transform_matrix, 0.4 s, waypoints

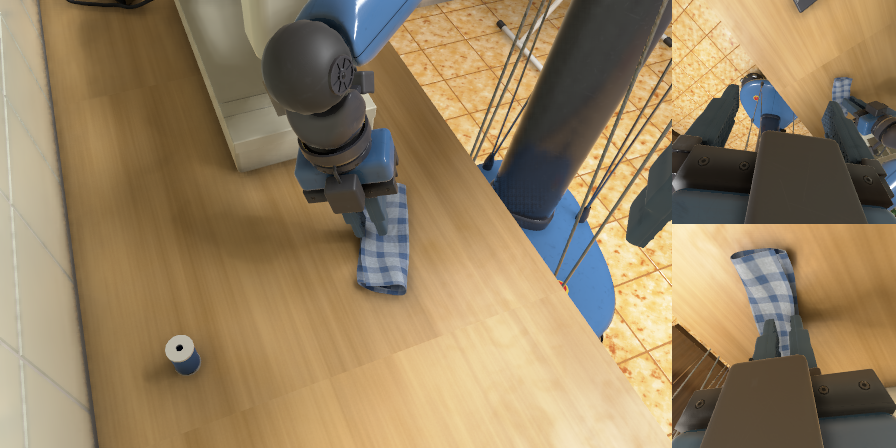R 516 -227 32, -10 30 -95, 30 -90 -31, 16. L 639 10 308, 0 0 -100, 0 -100 0, 94. Camera 862 -135 535, -53 -21 -82, -40 92 3
right matrix: 0.949 0.299 -0.102 0.516 0.316 -0.901 0.296 -0.227 -0.003 -0.313 -0.950 0.032; gripper: 0.016
left matrix: 1.000 0.000 0.000 0.639 0.000 -1.000 0.000 0.010 0.000 0.000 -1.000 0.308; gripper: 0.094

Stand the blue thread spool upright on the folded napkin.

right matrix: 0.949 0.302 -0.092 0.519 0.316 -0.911 0.263 -0.234 -0.005 -0.279 -0.960 0.043; gripper: 0.024
left matrix: 1.000 0.000 0.001 0.639 0.000 -1.000 0.000 0.010 0.001 0.000 -1.000 0.309
